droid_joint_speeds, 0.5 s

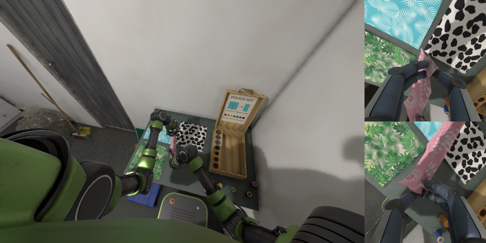R joints -46 -4 107 31 -89 82, 350 114 167, 35 13 -93, 74 -64 19, 0, tips 0 -9 145, 12 6 145, -12 6 145. L joints 3 8 95 38 -89 111, 531 184 168, 0 0 -100, 36 -93 0, 0, tips 0 12 146, 12 -1 142, -12 -2 142. Torso joints 779. Base. Camera 97 22 974, 57 12 -82, 22 -98 0

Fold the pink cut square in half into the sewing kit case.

[-0.02, -0.01, 0.01, -0.01, 0.01, 0.02, 1.00, 0.000, 0.000, 0.000, 0.000, 0.000, 0.000, 0.000, 0.000, 0.000, 0.01, -0.02, 0.03, 0.01, -0.01, 0.00, 1.00, 0.000, 0.000, 0.000, 0.000, 0.000, 0.000, 0.000, 0.000, 0.000, 0.000, 0.106, -0.067, -0.496]
